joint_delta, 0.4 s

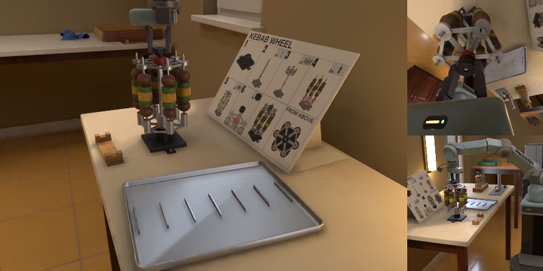R joints 29 52 -51 57 6 103 100, 479 -482 254, 0 0 -100, -36 -93 0, 30. Torso joints 479. Base. Camera -280 -243 390, 83 -37 -42, -41 -91 1

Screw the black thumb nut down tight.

R441529354553595531920470 B500500500
